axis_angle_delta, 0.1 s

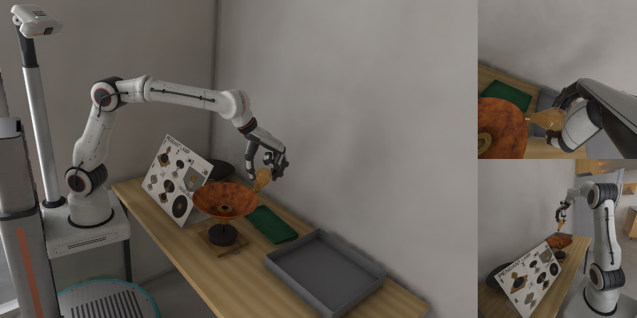R 587 -391 359, -2 -6 -100, 98 -21 -1, 53, tips 21 29 176, 34 103 178, 9 104 178, -14 60 80, -31 59 72. Camera -58 -1252 905, 48 77 -42, 86 -50 8

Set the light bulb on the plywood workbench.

position: -0.5 -2.6 -0.6; rotation: 0.51 -0.16 -0.84 8.9; gripper: 3.8; thumb: 0.1 1.9 -0.4; index: -0.1 -1.0 -0.2; middle: 0.0 -0.9 -0.2; ring: 0.0 0.0 0.0; little: 0.1 0.0 0.0
